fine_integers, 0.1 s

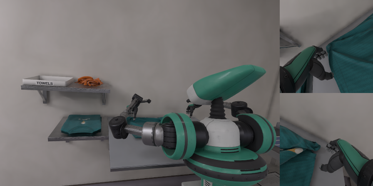R 781 -305 916, 16 4 -99, 98 -16 15, 56, tips 15 11 124, 21 82 125, 4 83 126, -13 83 122, -28 85 110. L 688 265 925, 10 1 -99, -99 -9 -10, 65, tips 15 -6 124, 21 -87 125, 4 -87 125, -13 -87 122, -27 -87 110. Base. Camera -476 514 1354, 95 -24 -19, -22 -97 9
78078,-30550,91610,23290,19847,2262,5607,1489,1141,12440,2132,8235,12543,414,8261,12558,-1274,8306,12168,-2771,8490,10954,68817,26532,92536,-22619,20697,-1073,6550,1506,-627,12445,2097,-8687,12546,354,-8667,12546,-1255,-8746,12158,-2698,-8651,10994,0,0,0

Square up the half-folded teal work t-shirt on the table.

76856,-29742,90743,21904,21697,1404,5704,1495,1086,12439,2130,8281,12543,416,8308,12561,-1271,8361,12168,-2771,8588,10954,66630,26011,91478,-23124,20787,-523,6538,1457,-644,12441,2092,-8674,12545,358,-8685,12549,-1249,-8738,12156,-2797,-8942,10908,1,0,0
